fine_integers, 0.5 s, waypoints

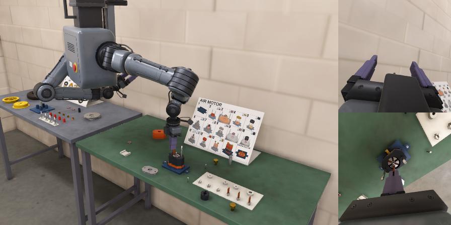R 293 -316 977, 0 0 -100, -16 -99 0, 2. L 328 233 1246, 86 0 51, 0 -100 0, 94. Base. Camera -401 -1396 1640, 49 80 -35, 85 -52 2
29273,-31571,97696,-31308,2473,-12,249,32816,23261,124609,-15492,0,-27290,9400,0,0,0

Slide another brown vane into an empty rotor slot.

29255,-31558,96646,-31256,2597,-48,49,32816,23259,124613,-15506,-3,-27279,9400,96,55,7
